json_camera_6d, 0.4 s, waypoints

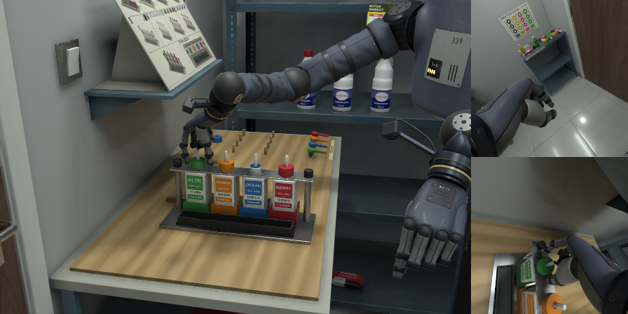R -93 5 1265, 1 94 35, -67 -25 70, 18, tips -3 23 125, 33 68 126, 6 45 69, -10 42 62, -21 41 56. L 238 160 727, -24 92 31, 44 -19 88, 0, tips 15 -37 124, 17 -57 126, 6 -44 74, -10 -40 66, -21 -39 60. Base. Camera 610, -1 -94 -35
{"right": {"position": [-0.093, 0.005, 1.265], "rotation": [-0.742, 0.240, -0.626, -0.670, -0.254, 0.697], "gripper": 0.018, "thumb": [-0.003, 0.023, 0.125], "index": [0.033, 0.068, 0.126], "middle": [0.006, 0.045, 0.069], "ring": [-0.010, 0.042, 0.062], "little": [-0.021, 0.041, 0.056]}, "left": {"position": [0.238, 0.160, 0.727], "rotation": [-0.868, -0.347, 0.355, 0.435, -0.188, 0.880], "gripper": 0.000, "thumb": [0.015, -0.037, 0.124], "index": [0.017, -0.057, 0.126], "middle": [0.006, -0.044, 0.074], "ring": [-0.010, -0.040, 0.066], "little": [-0.021, -0.039, 0.060]}, "base": [0.000, 0.000, 0.000]}

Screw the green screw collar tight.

{"right": {"position": [-0.093, 0.005, 1.265], "rotation": [-0.742, 0.240, -0.625, -0.670, -0.254, 0.698], "gripper": 0.000, "thumb": [0.007, 0.040, 0.124], "index": [0.026, 0.050, 0.122], "middle": [0.006, 0.045, 0.068], "ring": [-0.010, 0.042, 0.061], "little": [-0.021, 0.041, 0.055]}, "left": {"position": [0.238, 0.160, 0.727], "rotation": [-0.868, -0.347, 0.355, 0.435, -0.188, 0.880], "gripper": 0.000, "thumb": [0.015, -0.037, 0.124], "index": [0.017, -0.057, 0.126], "middle": [0.006, -0.044, 0.074], "ring": [-0.010, -0.040, 0.066], "little": [-0.021, -0.039, 0.059]}, "base": [0.000, 0.000, 0.000]}
